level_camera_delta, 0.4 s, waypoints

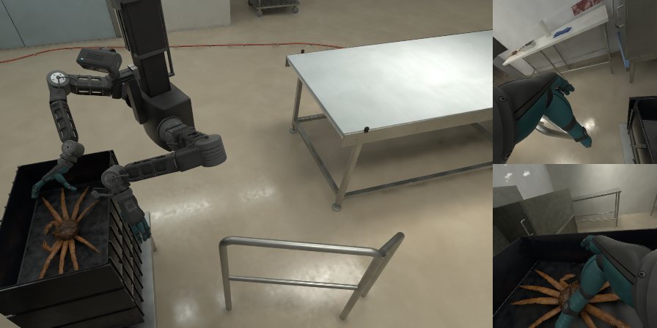R -852 1119 895, 18 70 -69, -97 -1 -26, 96, tips 15 -36 107, 21 130 107, 4 131 108, -13 131 104. L -425 1040 668, -10 99 -3, -68 -4 73, 96, tips 15 12 123, 21 -106 124, 4 -106 125, -13 -107 122. Base. Camera 2171, 0 71 70, 100 0 0

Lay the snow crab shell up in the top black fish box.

R495443521501500500500t500500500i501500500m500501499r500500499 L500500500500500500500 B500500500
